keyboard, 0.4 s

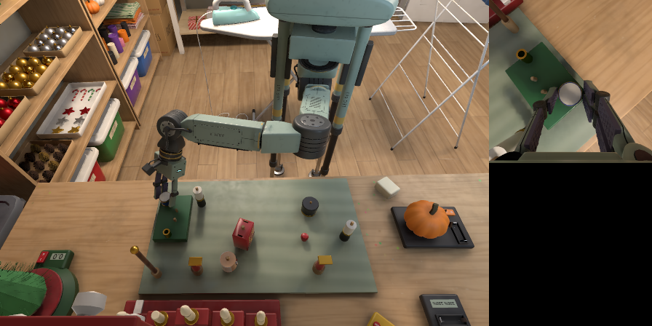R -275 729 450, -25 90 -37, -76 5 65, 45. Camera 1651, -3 78 62, 100 4 0

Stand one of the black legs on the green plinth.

> r10 x1
